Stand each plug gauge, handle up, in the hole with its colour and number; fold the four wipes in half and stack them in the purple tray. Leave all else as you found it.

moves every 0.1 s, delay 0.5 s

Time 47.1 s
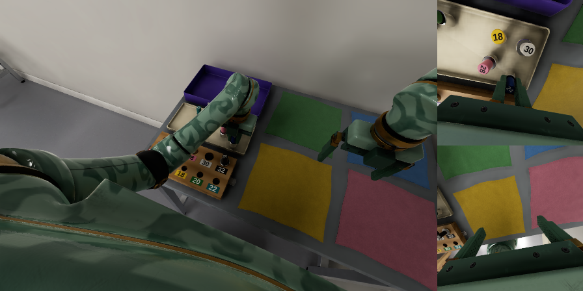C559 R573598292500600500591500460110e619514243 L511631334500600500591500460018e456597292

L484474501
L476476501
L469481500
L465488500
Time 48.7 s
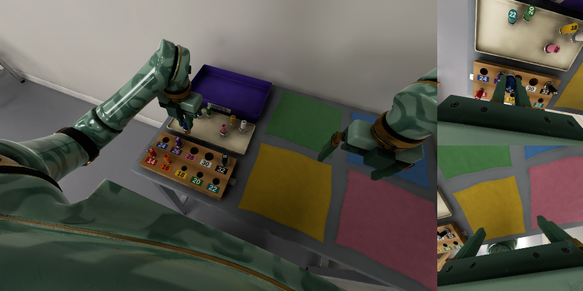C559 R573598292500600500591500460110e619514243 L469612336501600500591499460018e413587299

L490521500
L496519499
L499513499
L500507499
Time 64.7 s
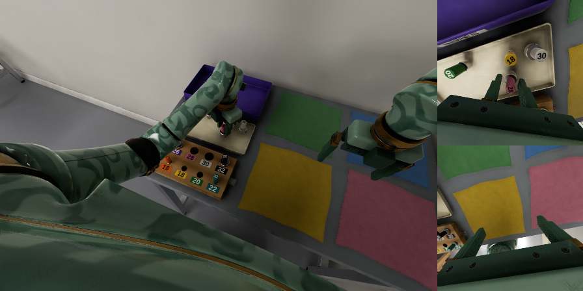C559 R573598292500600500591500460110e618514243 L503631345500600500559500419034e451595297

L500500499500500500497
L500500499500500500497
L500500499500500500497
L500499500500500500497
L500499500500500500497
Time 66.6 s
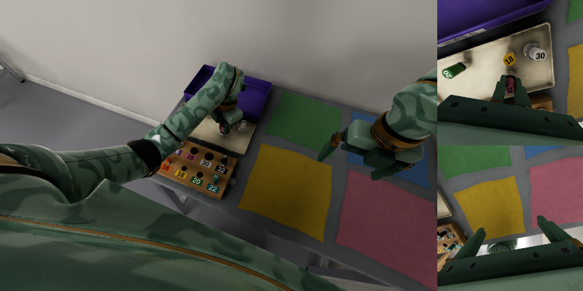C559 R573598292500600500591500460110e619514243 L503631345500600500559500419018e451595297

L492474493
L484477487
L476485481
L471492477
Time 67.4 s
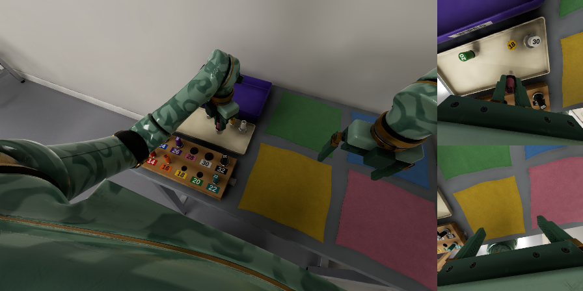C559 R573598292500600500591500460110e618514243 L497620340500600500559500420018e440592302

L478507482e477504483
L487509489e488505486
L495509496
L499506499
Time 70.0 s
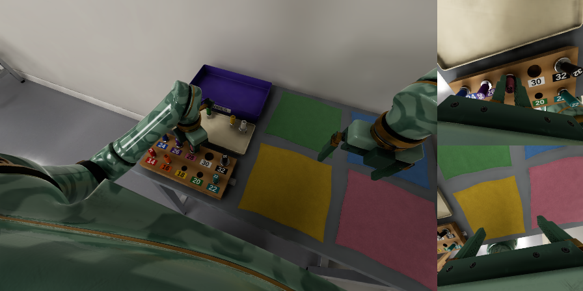C559 R573598292500600500591500460110e619514243 L478629325500600500559500419018e422600286

hold
hold
hold
hold
L500495499
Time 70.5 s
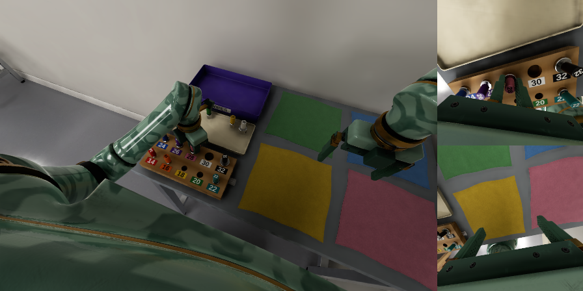C559 R573598292500600500591500460110e619514244 L478630325500600500559500419035e422600285

L500489500
L501482503
L502479507
L505483518
L508491530
L511496536e519492519
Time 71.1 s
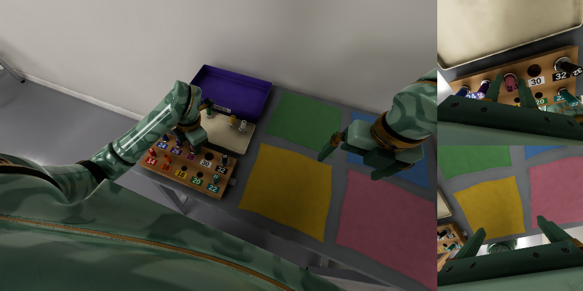C559 R573598292500600500591500460110e619514244 L478627325500600500559500419035e421599287

L510499537e520493517
L510499537
L510499537
L511499537
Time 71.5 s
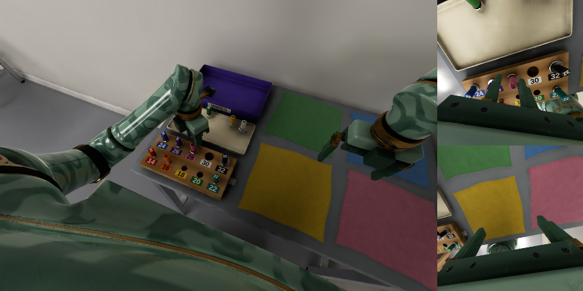C559 R573598292500600500591500460110e619514244 L480621333500600500559500419035e424594296

L510500537
L510505537
L509511532
L506518521
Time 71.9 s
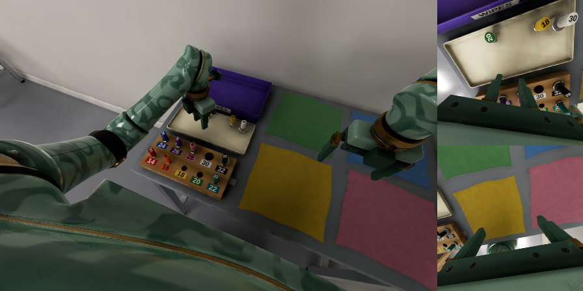C559 R573597292500600500591500460110e619514243 L484620348500600499559499419035e433590303

L503521510e521506490
L501519503e517508488
L500512500e510506490
L499507499
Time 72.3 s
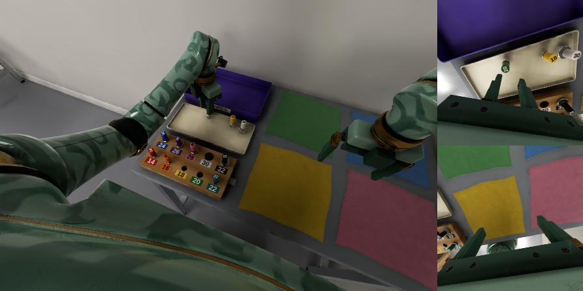C559 R573597292500600500591500460110e618514243 L489623364500600499559499419035e447587308

L499504499
hold
hold
L500500500
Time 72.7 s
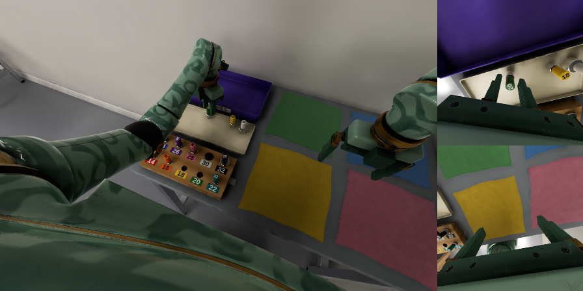C559 R573598292500600500591500460110e618514243 L490630366500600499559499419035e454588305

hold
hold
hold
L500499500500500500497
hold
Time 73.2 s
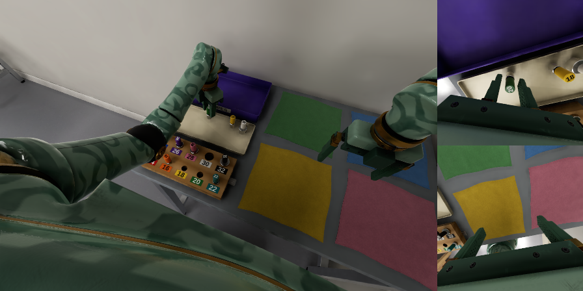C559 R573598292500600500591500460110e618514244 L489631366500600500559500419035e454589304

L500500500500500500497
L500500499
L500499499500500500497
hold
L500499500500500500497
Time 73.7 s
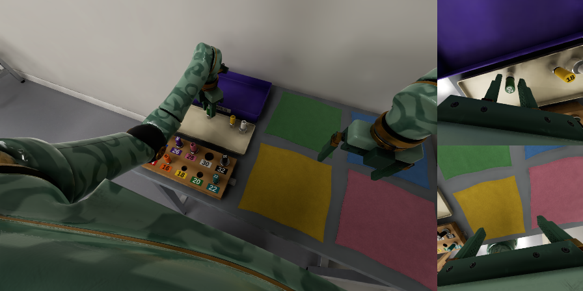C559 R573598292500600500591500460110e619514244 L490631366500600500559500419032e454589304

hold
L500500500501500500497
hold
L499500499500500500497
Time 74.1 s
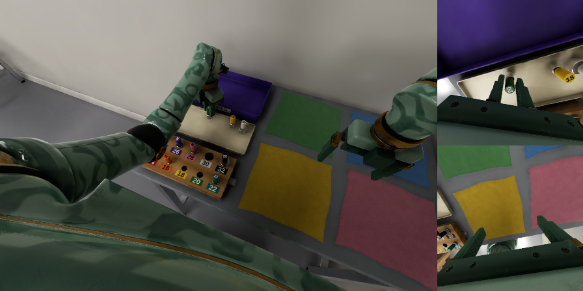C559 R573598292500600500591500460110e619514244 L490631366500600500559500419025e454589304

hold
L500499500500500500497
L500499500
hold
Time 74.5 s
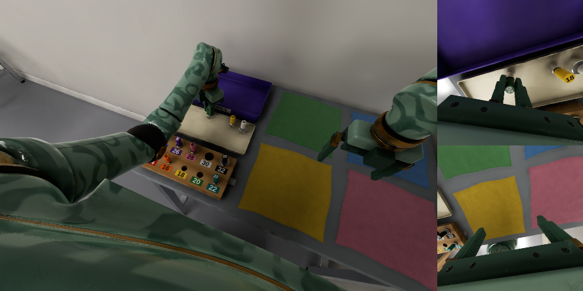C559 R573598292500600500591500460110e619514243 L490631366500600500559500419019e454589304

hold
L500495499
L500491499
L500485498
L499481496
L498479489
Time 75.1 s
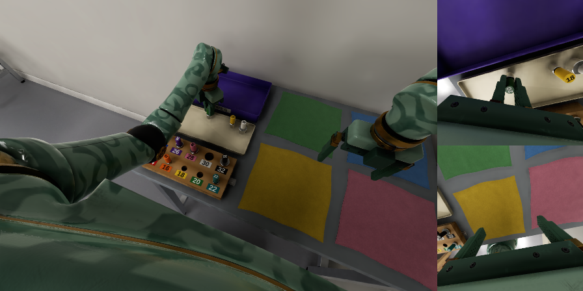C559 R573598292500600500591500460110e619514243 L490631366500600500559500419017e454589304

L498480481
L497486472
L497493465
L497497462e473508491
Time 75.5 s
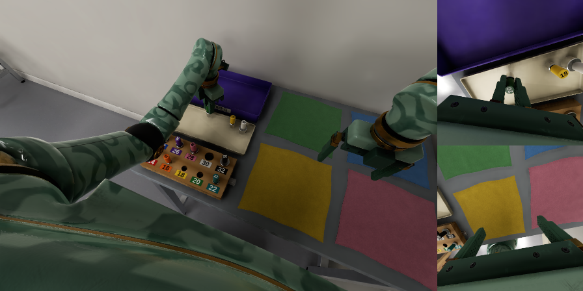C559 R573598292500600500591500460110e618514243 L489626366500600501559501419017e452588305

L497499461e473507491
L496500461e476506490
L496501461e477504491
L496501461e477502492
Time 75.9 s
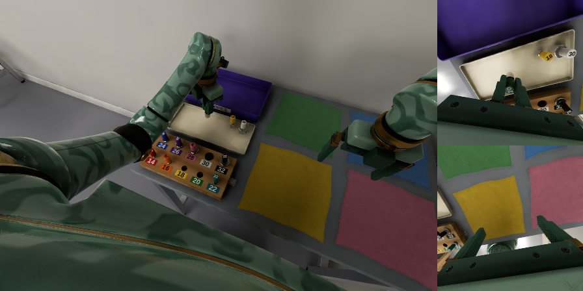C559 R573598292500600499591500460110e619514243 L488620355500600501559501419017e443591304

L497500461e478501493
L497500462e481500493
L496500461e482500493
L496500461e484500493
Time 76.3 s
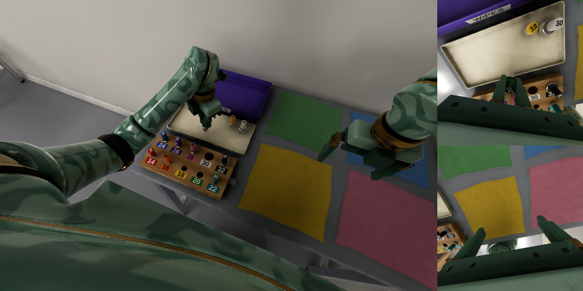C559 R573598292500600500591500460110e619514243 L487619339500600501559501419017e432594299

L496500462e486500494
L497500464e489500494
L497501469e491501494
L498506476e494504491
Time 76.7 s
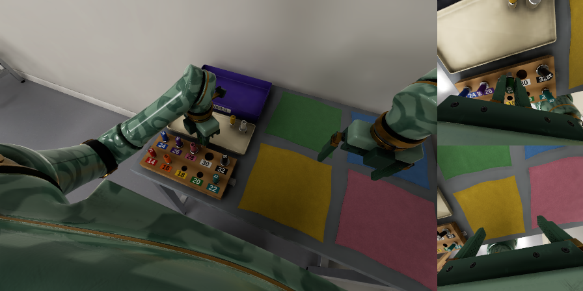C559 R573598292500600500591500460110e619514244 L485620322500600501559501419017e424594296

L498510483
L499509491
L500506497
L500504500
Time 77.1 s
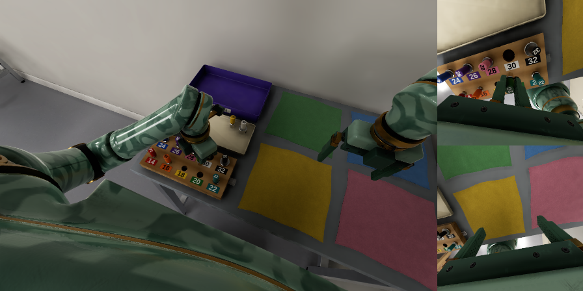C559 R573598292500600500591500460110e619514244 L484620308500600501559501419017e419594293

L500503500
hold
L500501500
hold
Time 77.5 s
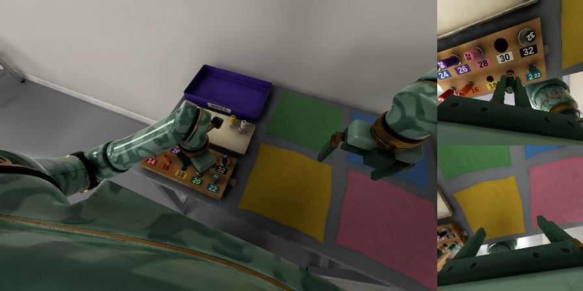C559 R573598292500600500591500460110e619514244 L484624303500600500559500419017e418597289

hold
hold
L500500499
L500501499
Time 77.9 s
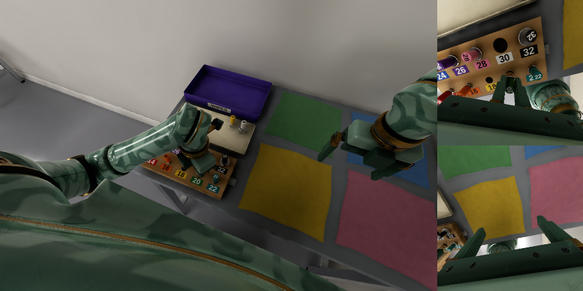C559 R573598292500600500591500460110e619514244 L484625303500600500559500419017e418597288

L500502499
L500502500
L500503500
L500504500
L500505500
L500506499
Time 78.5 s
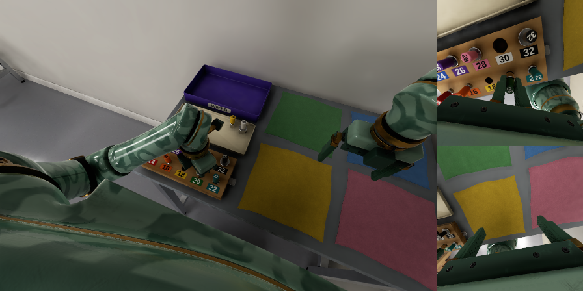C559 R573598292500600500591500460110e619514244 L484625303500600500559500419017e418598287

L500505500
L499504500
hold
L500501499
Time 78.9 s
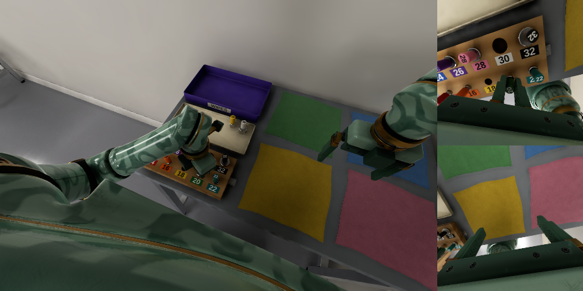C559 R573598292500600500591500460110e619514244 L484627303500600500559500419017e418599285

hold
hold
hold
L500500500500500500517
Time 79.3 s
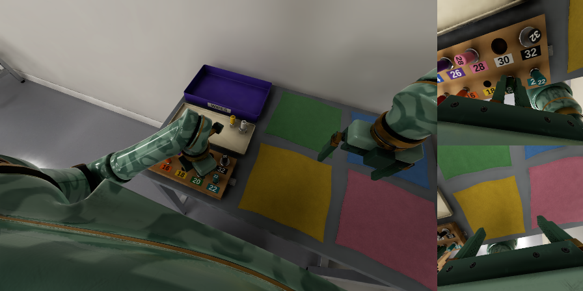C559 R573598292500600500591500460110e619514243 L484629303500600500559500419017e419600282

hold
hold
hold
hold
hold
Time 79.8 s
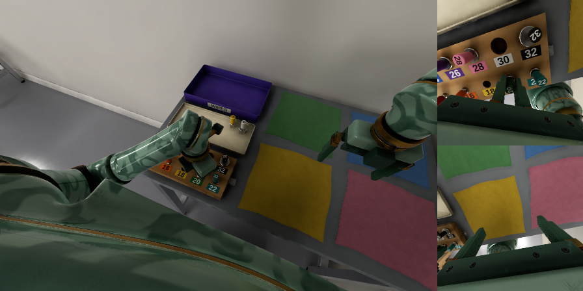C559 R573598292500600500591500460110e619514244 L484630303500600500559500419020e419600282

L500495500
L500489500
L501484502500501500500
L503481506
L508484515500503500500
L513489525500504500500
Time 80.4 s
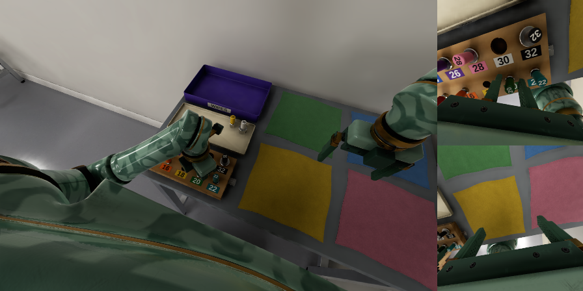C559 R573598292500600500591500460110e619514244 L484629303500600500559500419034e419600283

L517495531499505500500
L518498534500505500500
L518499535500505499500e521494515
L519499535500505499500
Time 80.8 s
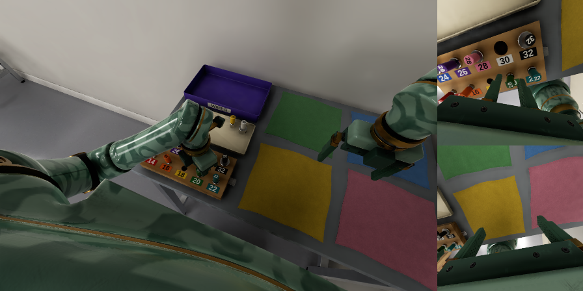C559 R573598292500600500591500460110e619514244 L485622306500600501557501418034e420596292

L519499536501505500500
L519500535501505500500
L519500535501505499500
L519499535501505499500
